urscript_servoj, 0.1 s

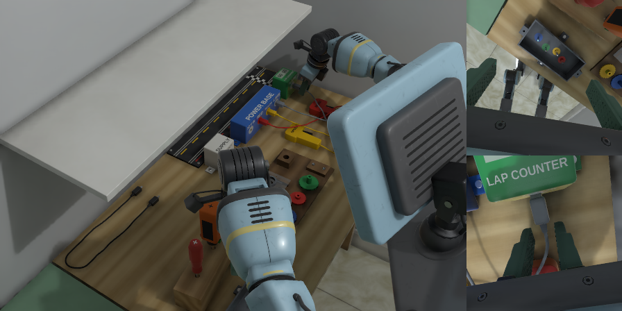R joints 13 90 16 47 97 -73 -18, 363 -841 46, 22 -12 -97, -44 -90 1, 26. L joints 152 8 -90 77 -64 100 -108, 499 -11 277, 0 0 -100, 0 -100 0, 110. Torso joints 289. Base. Camera 446 574 1083, 8 -71 -70, -99 -11 0
servoj([0.2317, 1.5788, 0.2778, 0.8201, 1.7016, -1.2671, -0.3109]) # right
rq_move(195) # right
servoj([2.6559, 0.1309, -1.5648, 1.3401, -1.1146, 1.7411, -1.8898]) # left
rq_move(0) # left
set_torso([0.289])
set_base([0.000, 0.000, 0.0000])

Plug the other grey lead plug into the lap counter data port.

servoj([0.2481, 1.5683, 0.2899, 0.8234, 1.6737, -1.2813, -0.3093]) # right
